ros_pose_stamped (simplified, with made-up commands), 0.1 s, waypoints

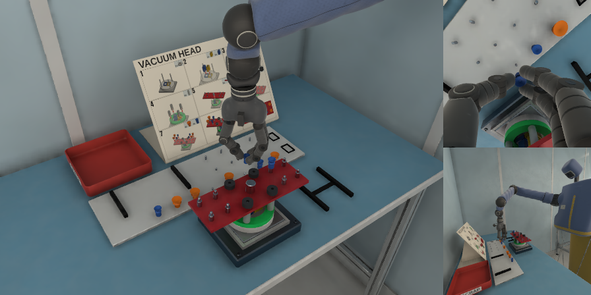R 790 -159 90, -4 -4 -100, -63 -77 5, 5, tips 0 -14 176, 15 13 178, -15 14 177. Base. Camera 101 261 755, 70 -35 -63, -45 -89 0
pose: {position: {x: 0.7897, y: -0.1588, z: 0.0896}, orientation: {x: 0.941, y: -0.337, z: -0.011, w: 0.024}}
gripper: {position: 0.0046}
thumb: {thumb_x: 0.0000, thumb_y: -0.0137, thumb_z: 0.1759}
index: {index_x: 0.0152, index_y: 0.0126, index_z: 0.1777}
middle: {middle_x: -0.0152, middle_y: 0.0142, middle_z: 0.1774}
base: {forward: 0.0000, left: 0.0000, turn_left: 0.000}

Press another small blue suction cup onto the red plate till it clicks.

pose: {position: {x: 0.7653, y: -0.1589, z: 0.1436}, orientation: {x: 0.941, y: -0.339, z: -0.012, w: 0.025}}
gripper: {position: 0.0000}
thumb: {thumb_x: 0.0000, thumb_y: -0.0051, thumb_z: 0.1722}
index: {index_x: 0.0152, index_y: 0.0060, index_z: 0.1752}
middle: {middle_x: -0.0152, middle_y: 0.0080, middle_z: 0.1750}
base: {forward: -0.0004, left: 0.0006, turn_left: 0.000}
